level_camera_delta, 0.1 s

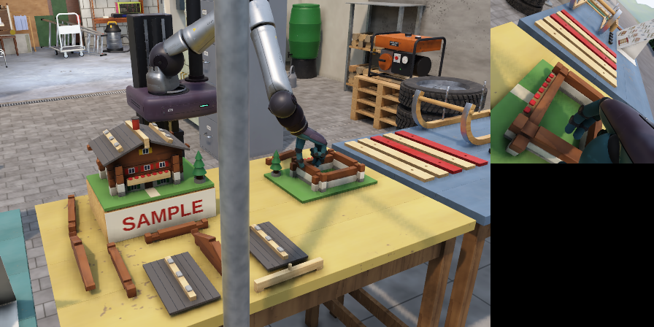R 198 537 1298, -1 100 1, 90 0 44, 37, tips 14 21 124, 23 73 125, 6 73 125, -10 39 65, -22 40 58. Base. Camera 616, 0 38 92, 100 0 0

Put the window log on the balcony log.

R493479494500505500501t500500500i500500500m500500500r500501501l500500500 B500500500
